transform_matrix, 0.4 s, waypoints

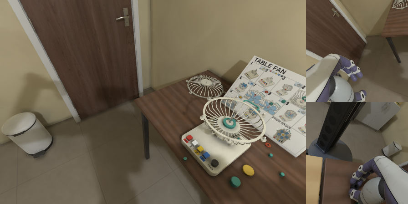R 180 -390 16, 0 0 -100, -21 98 0, 9, tips 15 33 124, 24 56 125, 6 60 126, -10 40 59, -21 40 53. L 280 450 426, 0 -1 -100, -100 0 0, 26, tips 15 -26 124, 24 -67 126, 6 -67 125, -10 -40 66, -22 -39 59. Base. Head 10 44. Camera 131 14 639, 71 13 -69, 17 -98 0
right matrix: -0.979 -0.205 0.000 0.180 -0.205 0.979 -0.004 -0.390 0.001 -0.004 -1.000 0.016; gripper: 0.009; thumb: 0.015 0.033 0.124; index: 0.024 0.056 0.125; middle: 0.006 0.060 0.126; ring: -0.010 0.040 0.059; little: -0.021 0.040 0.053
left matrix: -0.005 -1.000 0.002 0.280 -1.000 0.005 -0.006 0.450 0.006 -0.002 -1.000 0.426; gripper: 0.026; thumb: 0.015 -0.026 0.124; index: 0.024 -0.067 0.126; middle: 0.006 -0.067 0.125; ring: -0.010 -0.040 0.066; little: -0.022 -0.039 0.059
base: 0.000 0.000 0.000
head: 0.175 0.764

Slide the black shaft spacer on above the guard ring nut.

right matrix: -0.979 -0.205 -0.001 0.180 -0.205 0.979 -0.004 -0.390 0.001 -0.004 -1.000 0.062; gripper: 0.000; thumb: 0.016 0.041 0.122; index: 0.023 0.053 0.124; middle: 0.006 0.055 0.124; ring: -0.010 0.041 0.057; little: -0.021 0.040 0.052
left gripper: 0.027; middle: 0.006 -0.068 0.125; little: -0.021 -0.039 0.059
